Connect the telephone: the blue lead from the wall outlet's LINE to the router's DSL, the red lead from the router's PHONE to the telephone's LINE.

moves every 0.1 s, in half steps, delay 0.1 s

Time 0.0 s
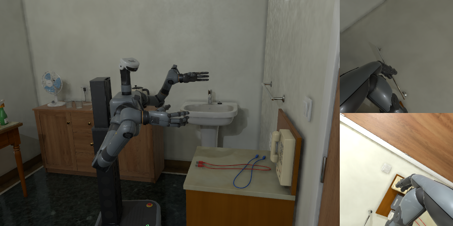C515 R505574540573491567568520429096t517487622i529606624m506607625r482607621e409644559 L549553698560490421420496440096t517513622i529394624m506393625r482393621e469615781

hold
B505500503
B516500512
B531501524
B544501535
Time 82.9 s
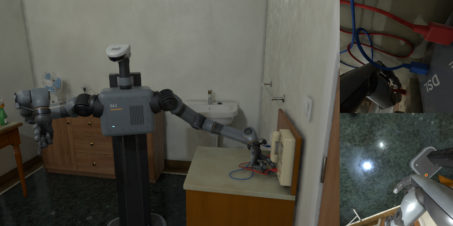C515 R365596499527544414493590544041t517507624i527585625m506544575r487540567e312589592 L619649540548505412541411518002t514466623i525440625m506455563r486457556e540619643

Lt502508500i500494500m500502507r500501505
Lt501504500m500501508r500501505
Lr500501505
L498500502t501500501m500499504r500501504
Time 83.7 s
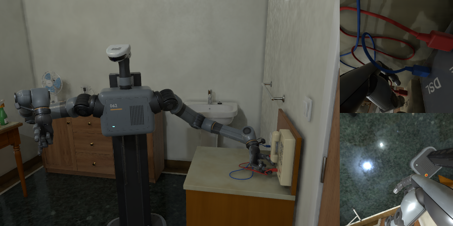C515 R365596499527544414493590544041t517507624i527585625m506544575r487540567e312589592 L615648546548505412541411518014t517475624i525433625m506456574r487460566e536619648

L461454551506502499500
L454434544512502496500t500503500i500497500
L444434541525500494500t500507500i501493500e487426563
L434446543539500490500t500503500i500497500e488432550
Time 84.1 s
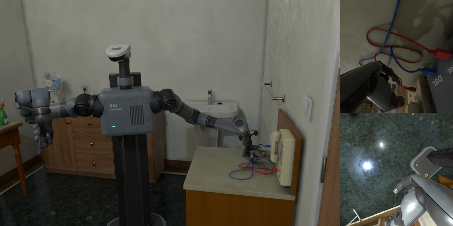C515 R365596499527544414493590544041t517507624i527585625m506544575r487540567e312589592 L607638555548510413540409512017t517477624i526431625m506456575r487460567e531608661

L430454543547502489500t500506500i501494500e485454535
L434458543547502489500t500502500i500498500e485478521
L445466535541500492500t500507500i501493500e492490511
L458474527533498493500t500511500i501490500e499492504
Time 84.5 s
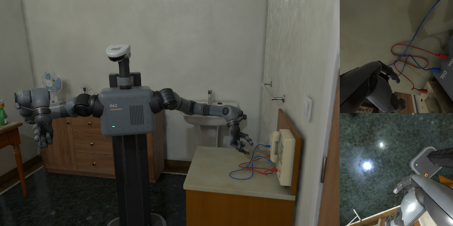C515 R364596499527544414493590544041t517507624i527585625m506544575r487540567e312589592 L592629564549534420532407481025t517482624i526425625m506456575r487460567e527601667

L478486516519500495500e502494500
hold
hold
hold
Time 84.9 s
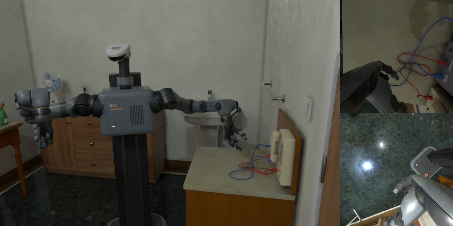C515 R365596499527544414493590544041t517507624i527585625m506544575r487540567e312589592 L588627567550541424530409470040t517492624i527415625m506456575r487460567e527601667

hold
hold
hold
hold
